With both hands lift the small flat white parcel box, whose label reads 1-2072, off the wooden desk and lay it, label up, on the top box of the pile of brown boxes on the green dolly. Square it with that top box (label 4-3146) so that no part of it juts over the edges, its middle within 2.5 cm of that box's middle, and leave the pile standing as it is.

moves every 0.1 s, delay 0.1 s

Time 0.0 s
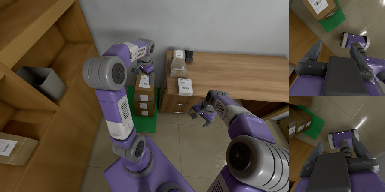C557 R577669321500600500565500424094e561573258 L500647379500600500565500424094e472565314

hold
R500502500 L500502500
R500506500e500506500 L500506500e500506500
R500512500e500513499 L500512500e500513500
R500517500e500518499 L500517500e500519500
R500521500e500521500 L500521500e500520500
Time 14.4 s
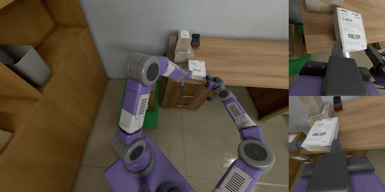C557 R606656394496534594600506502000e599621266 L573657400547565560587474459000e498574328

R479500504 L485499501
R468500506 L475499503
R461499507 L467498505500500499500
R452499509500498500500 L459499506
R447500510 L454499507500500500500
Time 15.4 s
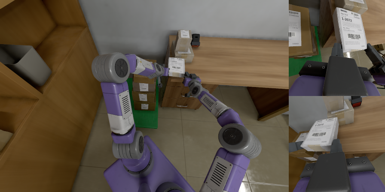C557 R567657402493534594600507505000e575606279 L533657406546565561588473461000e467573325

R457500507500498500500 L463500506
R459500507 L465500505
R454500508500498500500 L461500506500500499500
R449501509 L455501507
R446502510500498500500 L452502508500500500500
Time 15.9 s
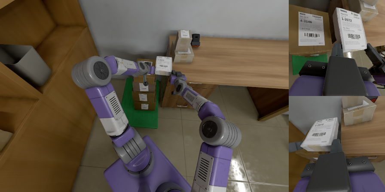C557 R544657406492534594600506507000e557604285 L510658410545565562589474463000e450576321

R445503510 L452503508
R450503509 L457503507501500499500e478509493
R456503507501498501500 L462503506e485506495
R465502505 L472502505e491504497
R474501504 L481501503500500500500e495503498
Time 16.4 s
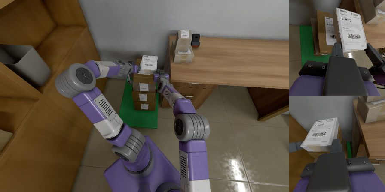C557 R520659410490534593599507508000e538608289 L486659414544564563590474464000e441580318

R483500503 L490501502e498502499
L499500500e499501500
Le499500501
hold
hold
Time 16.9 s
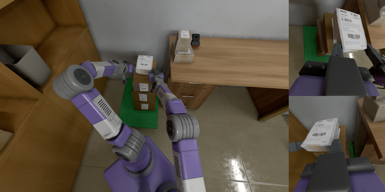C557 R515659411490534593599507508000e534609289 L481660415543565563590474465000e440580317

R498504504500500500500 L505504504500502499500
R499508509 L505508509e502508512
R499513514500500500500 L505512514500502499500e504510517
R500515515500501500500 L507514516e504513519
R498515512 L506516513500502500500e502514517
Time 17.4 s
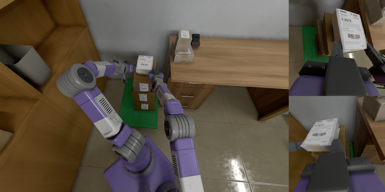C557 R515664416491534593600506507000e530619292 L482664420544564562589474464000e441585324

R497515509 L505516509e500513514
R498512505 L505512504e498510509
R498510503 L505509501
R498507501 L504507500
R498507500 L505506500
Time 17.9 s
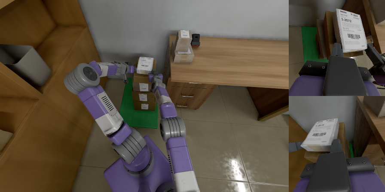C557 R516670419492534594600506506000e529629293 L482671423544565562589474463000e440589328

hold
R497502500
hold
hold
hold
R504500498 L498499498
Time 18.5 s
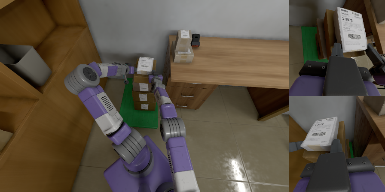C557 R516671419492534594600506506000e529629293 L482672424544565562589474463000e440590329

R510497494 L491496495
R514488487 L484488490
R512479481 L484481484
R509473476 L486474479
R506470474500500500540 L488469476500500500540e519467475
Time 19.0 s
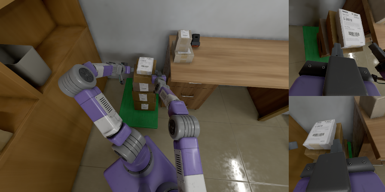C557 R521664411491534594600506507000e539611290 L475664417545564562589474462000e440582320

R505467473500500500540 L489467474500500500540e532463476
R505467473499500500540 L490468475500500500540e540465479
R505469474499500500540 L490470476500500500540e541472482
R504472477500500500540 L491471478500501499540e537479483
R503478481500500500540 L492477482500501499540
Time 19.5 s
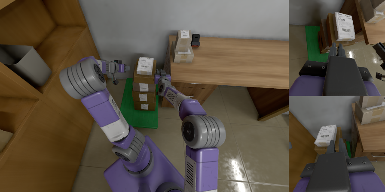C557 R524646397491534594600506507030e544589278 L469647403545564562589474462023e460565309

R502483486500500500540 L495483488500500500540
R502491493500500500540 L496491494499500500540
R501498499500500500535 L499497498499500500540
R500501501 L500501500500500500528
hold
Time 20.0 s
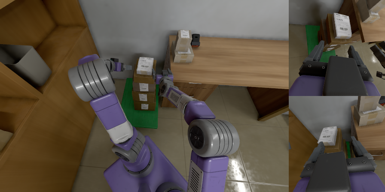C557 R524642393491534594600506507094e545585274 L468642400546564561589473462094e466563306

L500500500
hold
hold
hold
hold
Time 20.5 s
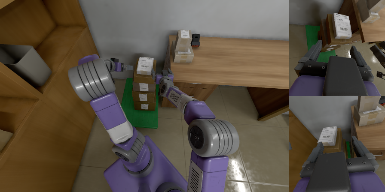C557 R525642393491534594600506507094e545585275 L468642400546564562589473462094e465563306

hold
hold
hold
hold
hold
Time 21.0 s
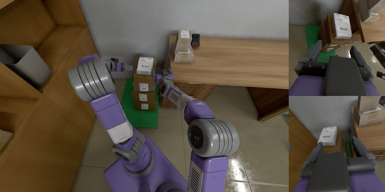C557 R525642393491534594600506507094e545585275 L468642400546564562589473462094e465563306

done
